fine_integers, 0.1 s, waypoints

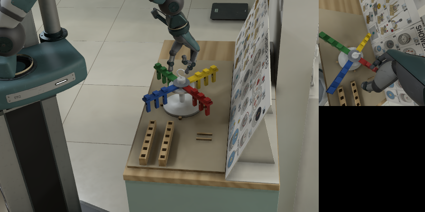R 218 473 211, 1 -41 -91, 11 91 -41, 30, tips 15 15 124, 16 77 125, 6 43 74. Base. Camera 1385 -233 1061, -71 38 -59, 51 86 -6
21843,47320,21090,1601,30323,-6551,2978,1521,1544,12400,1559,7696,12486,642,4349,7387,0,0,0

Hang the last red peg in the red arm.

16303,43612,24888,2169,30523,-7050,3081,1531,1473,12393,1559,7708,12488,643,4339,7349,-1,0,2
